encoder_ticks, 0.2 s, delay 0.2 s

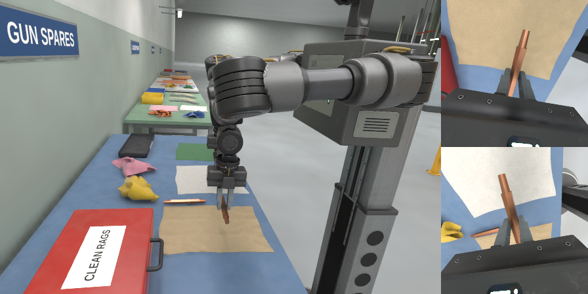R joints 87 29 -113 122 -70 -15 91, 401 -198 933, 0 0 -100, -100 0 0, 18. L joints 86 14 -112 111 -70 -11 96, 420 112 927, 0 0 -100, -100 0 0, 18. Torso joints 846. Base. Camera 541 823 1351, -13 -94 -32, -99 11 7
3034,2376,766,3432,1246,1876,3082,18,3032,2212,773,3317,1251,1919,3136,18,846,0,0,2048

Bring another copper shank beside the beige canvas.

3035,2379,767,3436,1246,1876,3082,0,3033,2209,774,3315,1250,1921,3138,9,846,0,0,2085
